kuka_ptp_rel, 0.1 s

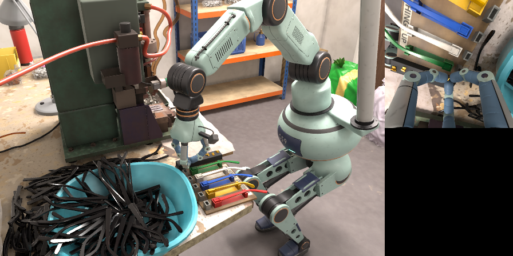R joints -21 30 74 -6 62 30, 556 200 38, 1 0 -100, 99 -12 1, 5, tips 0 -11 132, 10 5 132, -9 5 133. Torso joints 51. Base. Camera 847 926 593, -34 -80 -49, -92 40 -3

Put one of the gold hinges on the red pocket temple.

PTP_REL {A1 -1.80, A2 1.31, A3 -2.37, A4 -0.24, A5 1.40, A6 0.66}
GRIP(0.0)
